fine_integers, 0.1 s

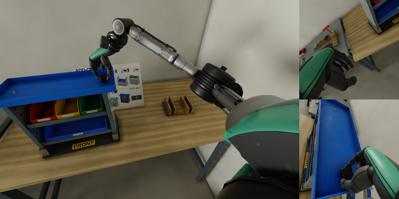R 603 -160 356, 2 4 -100, 75 66 4, 23, tips 16 20 125, 14 72 126, 7 45 69, -10 42 62, -22 41 56. L 404 434 301, -3 1 -100, -98 22 4, 22, tips 15 -28 125, 22 -65 125, 4 -65 125, -13 -65 121, -28 -67 109. Base. Head -34 38. Camera 83 -48 634, 64 -44 -63, -56 -83 1
60267,-15958,35634,-12835,-28656,-729,2317,1572,2023,12456,1432,7207,12558,652,4472,6879,-958,4192,6153,-2172,4056,5615,40446,43446,30102,19538,-24375,-508,2173,1537,-2820,12460,2153,-6493,12547,433,-6494,12523,-1275,-6499,12141,-2765,-6743,10915,0,0,0,-5895,6619

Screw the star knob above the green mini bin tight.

60268,-15967,35640,-12848,-28652,-714,2141,172,2223,12456,2732,7007,12558,647,4471,6889,-958,4189,6157,-2150,4059,5626,40436,43475,30091,19537,-24373,-508,2120,1534,-2823,12460,2151,-6497,12545,435,-6470,12544,-1274,-6503,12138,-2758,-6678,10912,-4,12,2,-5893,6619
